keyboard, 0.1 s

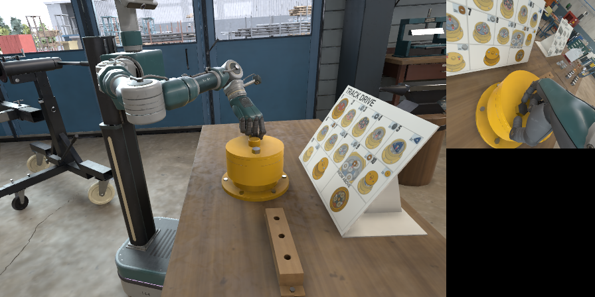R 75 323 802, -1 100 -1, 51 0 -86, 17, tips 18 24 107, 17 70 108, 7 43 68, -10 41 59, -22 41 54. Base. Camera 453, -2 40 92, 100 6 0

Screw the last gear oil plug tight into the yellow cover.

> q3 x1
